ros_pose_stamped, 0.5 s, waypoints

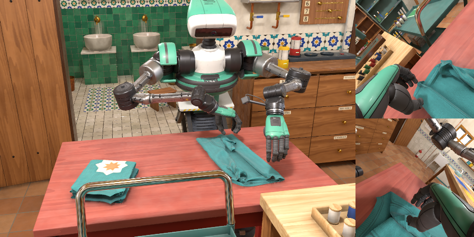R 413 21 63, -3 20 -98, -16 97 20, 29, tips 15 25 125, 21 69 125, 4 69 125, -13 70 122, -28 71 110. L 692 93 85, 0 0 -100, -97 25 0, 37, tips 15 -22 124, 21 -74 125, 4 -74 125, -12 -74 121, -28 -77 109. Base. Camera 1730 -342 644, -93 10 -36, 12 99 -1
right_pose: {position: {x: 0.4132, y: 0.0212, z: 0.0633}, orientation: {x: 0.082, y: -0.992, z: -0.100, w: 0.008}}
right_gripper: {position: 0.0290}
right_thumb: {thumb_x: 0.0147, thumb_y: 0.0247, thumb_z: 0.1247}
right_index: {index_x: 0.0210, index_y: 0.0686, index_z: 0.1254}
right_middle: {middle_x: 0.0041, middle_y: 0.0689, middle_z: 0.1253}
right_ring: {ring_x: -0.0129, ring_y: 0.0698, ring_z: 0.1218}
right_little: {little_x: -0.0278, little_y: 0.0712, little_z: 0.1095}
left_pose: {position: {x: 0.6925, y: 0.0931, z: 0.0851}, orientation: {x: -0.613, y: 0.790, z: 0.001, w: 0.002}}
left_gripper: {position: 0.0368}
left_thumb: {thumb_x: 0.0150, thumb_y: -0.0221, thumb_z: 0.1244}
left_index: {index_x: 0.0207, index_y: -0.0740, index_z: 0.1251}
left_middle: {middle_x: 0.0038, middle_y: -0.0739, middle_z: 0.1252}
left_ring: {ring_x: -0.0125, ring_y: -0.0744, ring_z: 0.1214}
left_little: {little_x: -0.0276, little_y: -0.0765, little_z: 0.1094}
base: {forward: 0.0000, left: 0.0000, turn_left: 0.000}

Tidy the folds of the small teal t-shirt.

right_pose: {position: {x: 0.4144, y: -0.0132, z: 0.0608}, orientation: {x: 0.082, y: -0.993, z: -0.083, w: 0.005}}
right_gripper: {position: 0.0208}
right_thumb: {thumb_x: 0.0149, thumb_y: 0.0309, thumb_z: 0.1235}
right_index: {index_x: 0.0209, index_y: 0.0650, index_z: 0.1254}
right_middle: {middle_x: 0.0041, middle_y: 0.0669, middle_z: 0.1253}
right_ring: {ring_x: -0.0129, ring_y: 0.0658, ring_z: 0.1218}
right_little: {little_x: -0.0279, little_y: 0.0678, little_z: 0.1095}
left_pose: {position: {x: 0.6816, y: 0.0503, z: 0.0829}, orientation: {x: -0.613, y: 0.790, z: 0.001, w: 0.002}}
left_gripper: {position: 0.0288}
left_thumb: {thumb_x: 0.0154, thumb_y: -0.0239, thumb_z: 0.1239}
left_index: {index_x: 0.0207, index_y: -0.0697, index_z: 0.1251}
left_middle: {middle_x: 0.0038, middle_y: -0.0708, middle_z: 0.1252}
left_ring: {ring_x: -0.0125, ring_y: -0.0700, ring_z: 0.1213}
left_little: {little_x: -0.0276, little_y: -0.0719, little_z: 0.1094}
base: {forward: 0.0001, left: -0.0002, turn_left: 0.000}
